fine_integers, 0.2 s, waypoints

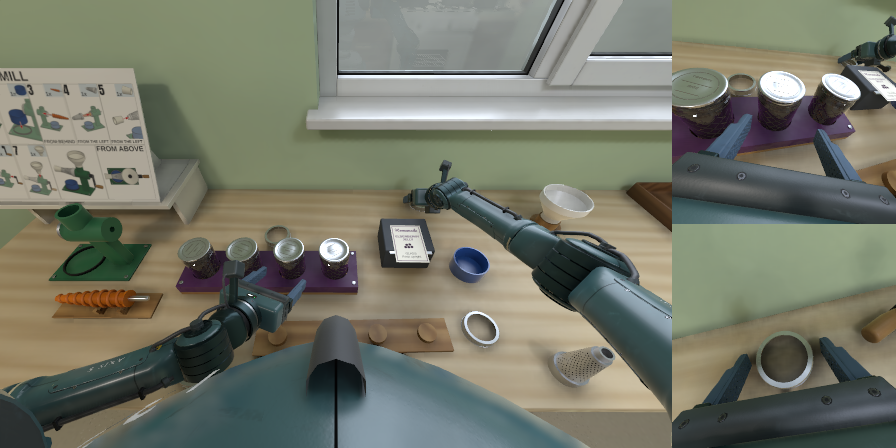R 722 -274 18, 70 -1 -72, -1 -100 0, 92. L 391 115 90, 82 -29 -50, -34 -94 0, 83. Base. Head 0 47. Camera 109 0 563, 68 0 -73, 0 -100 0
72233,-27394,1773,29102,-202,11816,9152,39112,11543,9014,25394,-4497,14747,8252,0,0,0,0,8191

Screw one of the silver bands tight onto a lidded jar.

72233,-27394,1773,29126,-222,11735,6177,39021,11470,8921,25460,-4575,14556,8252,30,-12,4,20,8183
